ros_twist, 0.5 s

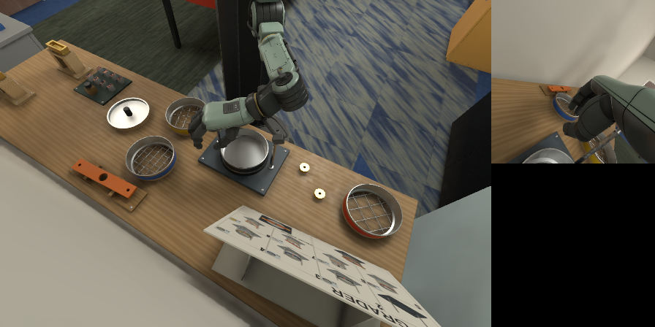R 489 -263 132, -7 -40 -91, -15 -90 41, 30, tips 19 32 149, 27 81 149, 5 81 150, -16 82 146. Base. Camera 868 -249 656, -48 12 -87, 23 97 0

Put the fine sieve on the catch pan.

twist: {linear: {x: -0.058, y: -0.198, z: -0.050}, angular: {x: -0.01, y: -0.02, z: -0.29}}
gripper: {position: 0.030}
thumb: {thumb_x: 0.000, thumb_y: 0.000, thumb_z: 0.000}
index: {index_x: 0.000, index_y: 0.000, index_z: 0.000}
middle: {middle_x: 0.000, middle_y: 0.000, middle_z: 0.000}
ring: {ring_x: 0.000, ring_y: 0.000, ring_z: 0.000}
cmd_vel: {linear: {x: 0.000, y: 0.000}, angular: {z: 0.000}}
